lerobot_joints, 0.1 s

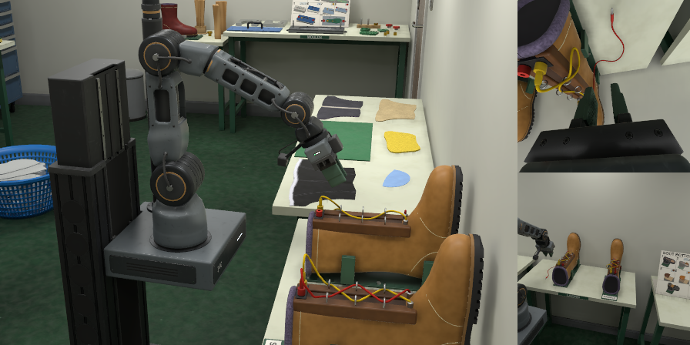R joints -4 -10 127 1 32 -2, 454 28 207, 52 4 -85, -10 100 -1, 24. Torso joints 369. Base. Camera 668 -1458 799, -25 90 -36, 96 26 0
{"j1.pos": -4.0, "j2.pos": -10.2, "j3.pos": 127.1, "j4.pos": 0.6, "j5.pos": 31.8, "j6.pos": -2.2, "grip.pos": 26, "t1.pos": 369.2, "forward.pos": 0.0, "left.pos": 0.0, "turn_left.pos": 0.0}

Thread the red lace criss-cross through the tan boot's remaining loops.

{"j1.pos": -9.4, "j2.pos": -2.0, "j3.pos": 124.4, "j4.pos": -7.3, "j5.pos": 28.2, "j6.pos": 11.2, "grip.pos": 26, "t1.pos": 369.2, "forward.pos": 0.1, "left.pos": 0.0, "turn_left.pos": 0.0}
